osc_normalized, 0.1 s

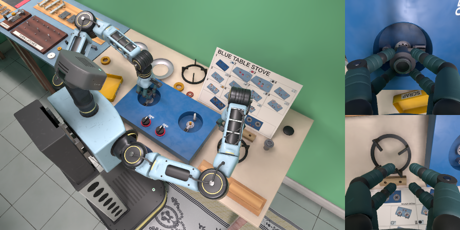R 441 -349 165, 0 0 -100, -13 99 0, 21, tips 19 -19 131, 19 18 131, -19 18 131, -19 -19 131. L 353 73 101, 0 0 -100, -99 -17 0, 22, tips 19 20 130, 19 -19 131, -19 -18 131, -19 19 131. Base. Camera -67 -586 1120, 34 40 -85, 72 -69 -3

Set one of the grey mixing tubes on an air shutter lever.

[0.000, 0.000, 0.000, 0.000, 0.000, 0.000, 0.63, 0.000, 0.000, 0.000, 0.000, 0.000, 0.000, 0.000, 0.000, 0.000, 0.000, 0.000, 0.000, -0.002, 0.000, -0.009, 0.000, 0.000, 0.000, 0.86, 0.000, 0.000, 0.000, 0.000, 0.000, 0.000, 0.000, 0.000, 0.000, 0.000, 0.000, 0.000, 0.000, 0.000, 0.000]
